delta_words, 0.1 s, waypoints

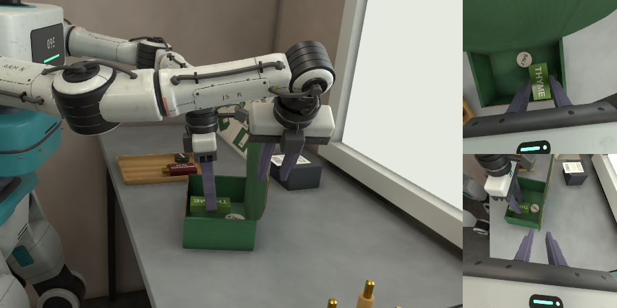R 102 307 745, -4 83 56, 99 -2 10, 30. L -9 444 889, 16 99 2, 7 1 -100, 44. Base. Camera 536, 3 35 94, 100 -8 0

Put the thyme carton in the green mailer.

R left 1 cw 1 L right 5 down 60 near 4 ccw 1 tipright 1 close 2 B500500500
